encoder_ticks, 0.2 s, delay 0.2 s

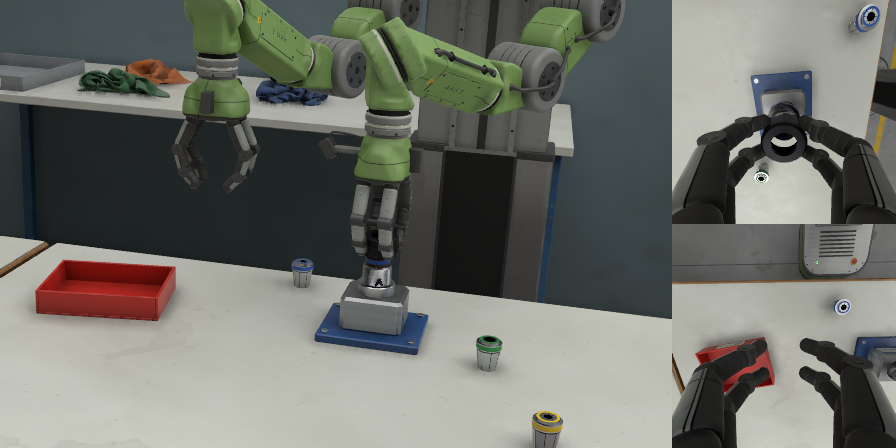R joints 24 -12 57 74 105 165 -10, 441 -361 171, 0 0 -100, 0 100 0, 35, tips 18 -26 147, 18 26 146, -18 26 146, -18 -26 146. L joints -33 35 8 63 130 135 156, 534 -99 131, -1 0 -100, -99 12 1, 30, tips 19 23 146, 18 -23 146, -18 -24 146, -18 25 146. Torso joints 844. Base. Camera 1787 73 544, -94 -18 -30, -20 98 5
2326,1906,2697,2886,3242,3924,1940,35,18,-26,147,18,26,146,-18,26,146,-18,-26,146,1671,2445,2140,2767,3523,3586,3823,30,19,23,146,18,-23,146,-18,-24,146,-18,25,146,844,0,0,2048

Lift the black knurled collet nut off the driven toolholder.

2308,1905,2692,2894,3238,3927,1954,26,18,-24,147,18,24,146,-18,24,146,-18,-24,146,1703,2371,2235,2818,3413,3732,3681,15,18,7,140,19,1,137,-17,1,136,-17,-2,136,844,0,0,2048
